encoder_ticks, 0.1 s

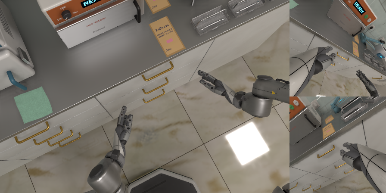R joints 72 99 -111 112 -137 -9 -50, 495 -365 872, 19 85 -49, 85 -39 -34, 40, tips 30 104 101, 29 155 104, 4 165 110, -19 156 105. L joints 38 26 -54 139 22 -78 139, 473 -105 991, -4 -94 -34, -87 -14 48, 40, tips 30 -104 101, 29 -155 105, 5 -165 110, -18 -153 110. Torso joints 680. Camera 387 -62 1884, 20 -10 -97, -45 -89 0
2868,3172,791,3328,485,1951,1476,40,30,104,101,29,155,104,4,165,110,-19,156,105,2477,2338,1430,3631,2295,1157,3629,40,30,-104,101,29,-155,105,5,-165,110,-18,-153,110,680

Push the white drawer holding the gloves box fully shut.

done
